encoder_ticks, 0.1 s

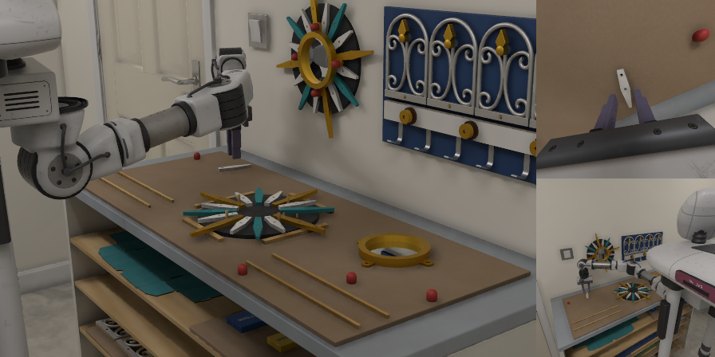R joints -8 98 -89 62 -83 94 -103, 742 409 54, 0 0 -100, 12 99 0, 30. Torso joints 575. Base. Camera 9 -1401 569, 40 87 -29, 91 -42 -3
1959,3165,1030,2755,1106,3121,874,30,575,0,0,2048

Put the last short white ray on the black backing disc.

1960,3157,1025,2755,1101,3114,867,30,575,0,0,2048
